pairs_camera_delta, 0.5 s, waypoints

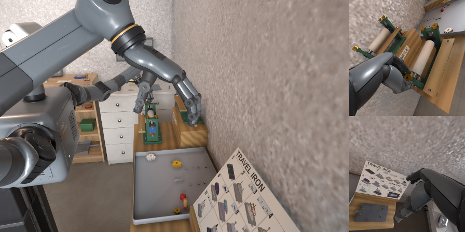R -18 -11 445, -1 90 44, 98 10 -18, 96, tips 17 -13 122, 29 106 123, 6 107 125, -18 107 121. L -199 -102 1521, -1 90 43, -90 -20 39, 19, tips 18 -28 123, 25 -64 124, 6 -64 124, -13 -41 58. Base. Camera 775, 1 -90 -44

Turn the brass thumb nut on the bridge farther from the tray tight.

R: position x=-1 y=+0 z=+0 thumb thumb_x=+0 thumb_y=+0 thumb_z=+0 ring ring_x=+0 ring_y=+0 ring_z=+0 | L: position x=+0 y=+1 z=+0 rotation rx=+0.4 ry=-35.3 rz=-17.0 grip=+11 thumb thumb_x=+0 thumb_y=+5 thumb_z=+0 index index_x=+0 index_y=-5 index_z=+0 middle middle_x=+0 middle_y=-6 middle_z=+0 ring ring_x=+0 ring_y=+1 ring_z=+6 | base forward=+0 left=+0 turn_left=+0.0
